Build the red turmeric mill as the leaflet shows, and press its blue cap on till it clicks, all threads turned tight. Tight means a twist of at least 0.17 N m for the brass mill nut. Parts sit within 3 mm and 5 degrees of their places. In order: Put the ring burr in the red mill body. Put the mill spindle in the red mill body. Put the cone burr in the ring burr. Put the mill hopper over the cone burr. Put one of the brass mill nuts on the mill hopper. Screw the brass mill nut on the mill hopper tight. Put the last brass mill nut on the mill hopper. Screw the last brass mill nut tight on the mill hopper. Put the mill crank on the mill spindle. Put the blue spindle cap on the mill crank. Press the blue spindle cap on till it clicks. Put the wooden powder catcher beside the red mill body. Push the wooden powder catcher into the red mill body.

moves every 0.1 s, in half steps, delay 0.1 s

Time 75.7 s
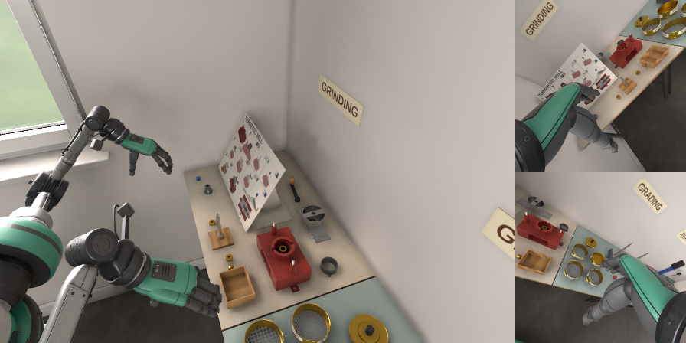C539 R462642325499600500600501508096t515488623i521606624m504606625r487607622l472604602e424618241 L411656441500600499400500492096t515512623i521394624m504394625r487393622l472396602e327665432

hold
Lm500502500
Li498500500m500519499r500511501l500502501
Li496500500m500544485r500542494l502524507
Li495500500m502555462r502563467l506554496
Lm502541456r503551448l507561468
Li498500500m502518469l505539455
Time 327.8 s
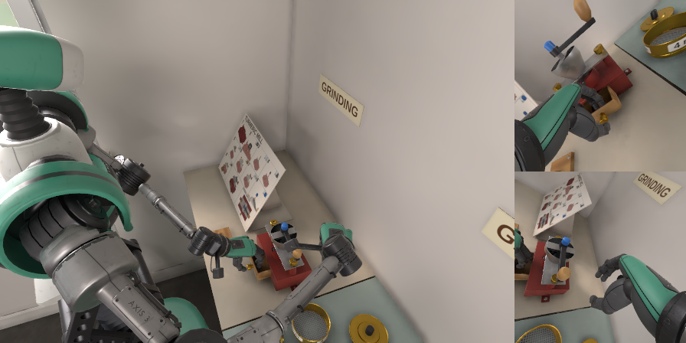C539 R543671373503599517519483597038t515520624i523573626m506573625r490540566l479539560e477619286 L491716392516598508407517468033t515477624i523429625m507429625r490460566l479461560e396656436

L496448501504506497500
L492460499511516492500
L483482497520530487500
L473506496524538482500
L460524500525540478500e469496551
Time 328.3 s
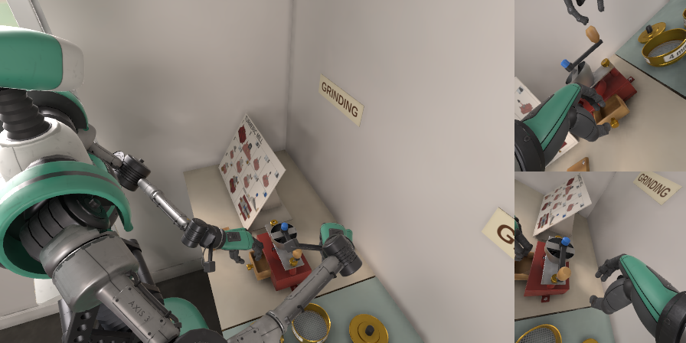C539 R543671373503599517519483597038t515520624i523573626m506573625r490540566l479539560e477619286 L490706392522597514405524481033t515477624i523429625m507429625r490460566l479461560e395656441

L450540502521540479500
L448552504519538479500
L458556506513532482500
L477548508510524484500
L502532510505514491500
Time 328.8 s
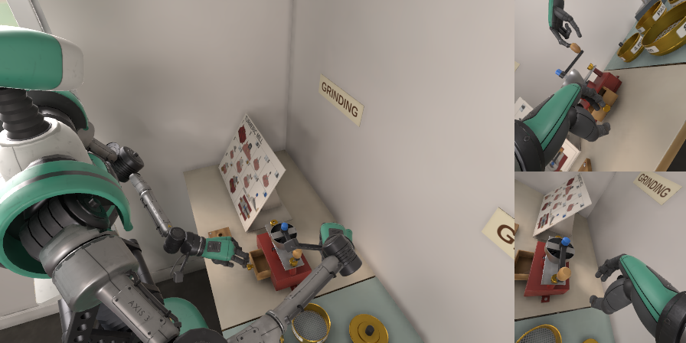C539 R543671373503599517519483597038t515520624i523573626m506573625r490540566l479539560e477619286 L479717393546587519412542520033t515477624i523429625m507429625r490460566l479461560e385656452

L522514511
L538502512
L543500514500500500500e528490496
L541500514
L536498513
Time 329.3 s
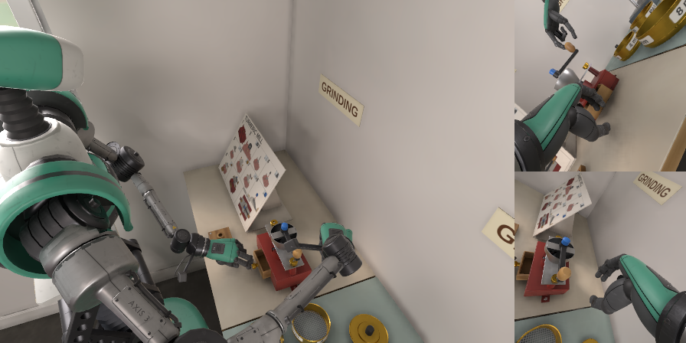C539 R543671373503599517519483597038t515520624i523573626m506573625r490540566l479539560e477619286 L485720396549585519414544524032t515477624i523429625m506430625r490460566l479461560e388655451

L530498510
L523498507
L515500504m500498500
L507500503
Lm500496502
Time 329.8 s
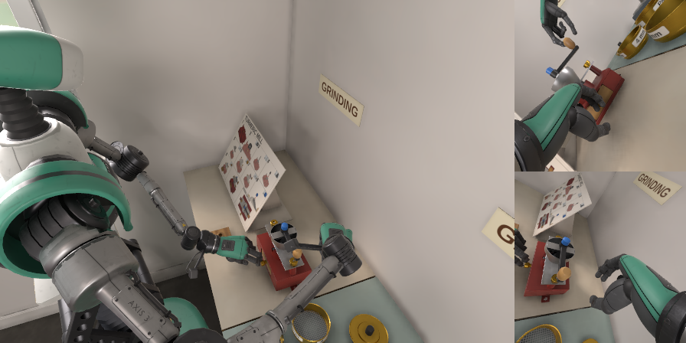C539 R543671373503599517519483597038t515520624i523573626m506573625r490540566l479539560e477619287 L492720398549585519414544524031t515477624i523429625m506432624r490460566l479461560e392654450

Lm500495502
Lm500494502
L498500500m500493502
L483496495m500492502
L464492487m500492502
L449488482m500496501e474504516
L445484482t500503500i500497500m500499500e474502518
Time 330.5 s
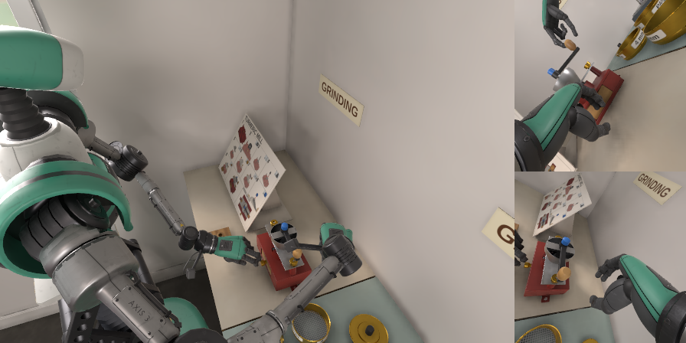C539 R543671373503599517519483597038t515520624i523573626m506573625r490540566l479539560e477619286 L488719397549585519414544524035t515477624i523429625m506426626r490460566l479461560e390654451

L453466487498500500500t500509500i500491500m500495499e477498524
L464444489496500503500t500514500i500486500m500490499e480492529
L479428495494500503500t500516500i500485500m500487499e489486532
L487422496494500503500e496484529
L491426495m500495500e502484524
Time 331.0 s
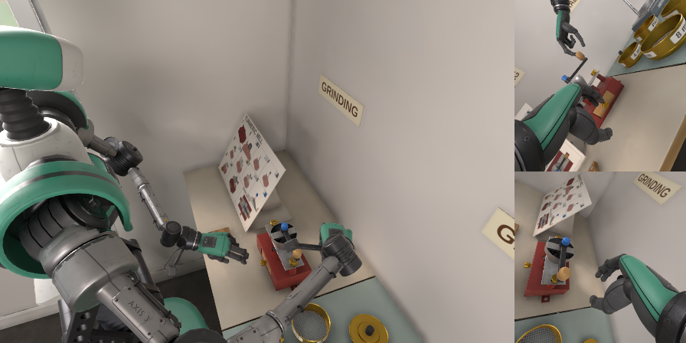C539 R543671373503599517519483597038t515520624i523573626m506573625r490540566l479539560e477619286 L478709393548586516413544523059t515490624i523416626m506416625r490460566l479461560e385653457

L491432493500500500500e504488516
L491442497506500497500e504490512
L490450500508500497500e504492510
L492470499
hold
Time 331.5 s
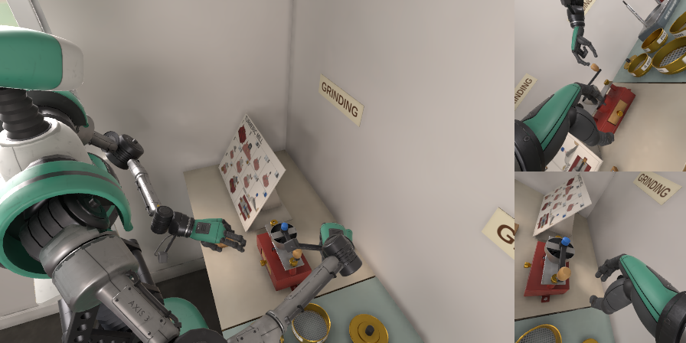C539 R543671373503599517519483597038t515520624i523573626m506573625r490540566l479539560e477619286 L476692392549586518414544524070t515496624i524411626m506411625r490460566l479461560e385650462

hold
hold
hold
hold
hold
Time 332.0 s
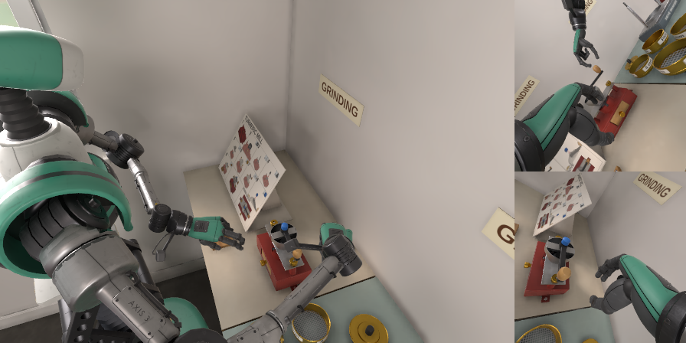C539 R543671373503599517519483597038t515520624i523573626m506573625r490540566l479539560e477619286 L475691392549585518414544524070t515496624i524411626m506411625r490460566l479461560e385650462

hold
hold
hold
hold
hold
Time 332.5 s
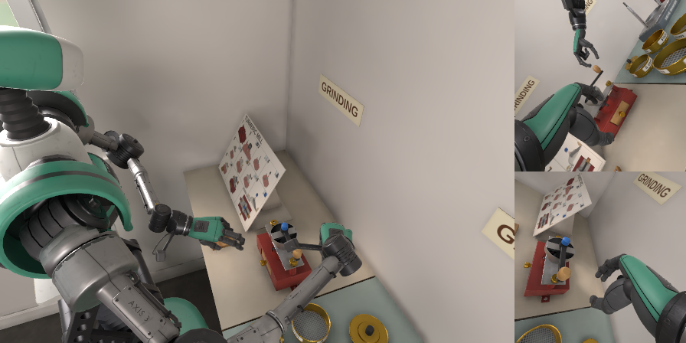C539 R543671373503599517519483597038t515520624i523573626m506573625r490540566l479539560e477619286 L475691392549585518414544524070t515496624i524411626m506411625r490460566l479461560e385650462

done
